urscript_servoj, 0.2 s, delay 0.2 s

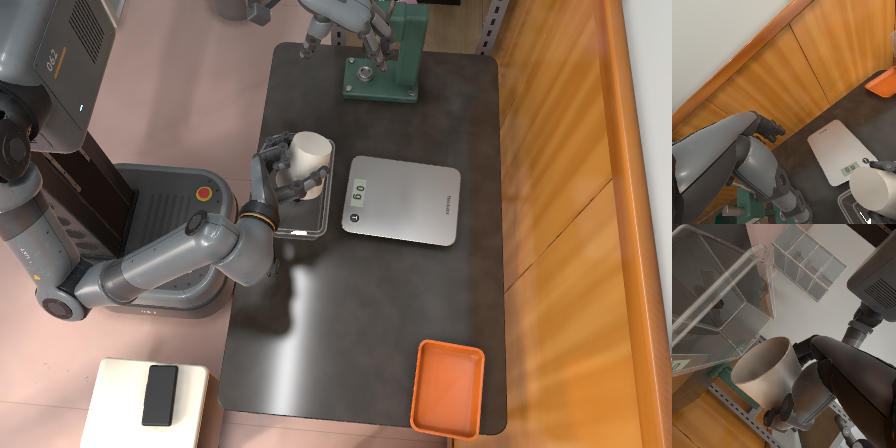R joints 4 25 7 125 101 -77 -143, 514 -110 168, 73 68 -7, -68 72 -15, 66, tips 17 6 124, 27 89 125, 6 88 124, -14 43 57. L joints 97 43 -56 85 -111 94 -121, 570 -23 333, 0 0 -100, -100 0 0, 96, tips 17 13 122, 29 -106 123, 6 -107 125, -18 -107 121. Torso joints 534. Camera 614 -594 1029, -4 39 -92, 100 9 -1
servoj([0.0749, 0.4400, 0.1146, 2.1798, 1.7565, -1.3519, -2.4894]) # right
rq_move(81) # right
set_thumb([0.017, 0.006, 0.124]) # right
set_index([0.027, 0.089, 0.125]) # right
set_middle([0.006, 0.088, 0.124]) # right
set_ring([-0.014, 0.043, 0.057]) # right
servoj([1.6889, 0.7569, -0.9762, 1.4920, -1.9384, 1.6461, -2.1138]) # left
rq_move(0) # left
set_thumb([0.017, 0.013, 0.122]) # left
set_index([0.029, -0.106, 0.123]) # left
set_middle([0.006, -0.107, 0.125]) # left
set_ring([-0.018, -0.107, 0.121]) # left
set_torso([0.534])

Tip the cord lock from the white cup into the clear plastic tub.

servoj([0.1413, 0.4666, 0.0939, 2.1481, 1.7263, -1.3087, -2.1831]) # right
rq_move(120) # right
set_thumb([0.017, 0.016, 0.124]) # right
set_index([0.028, 0.084, 0.125]) # right
set_middle([0.006, 0.082, 0.124]) # right
set_ring([-0.013, 0.043, 0.057]) # right
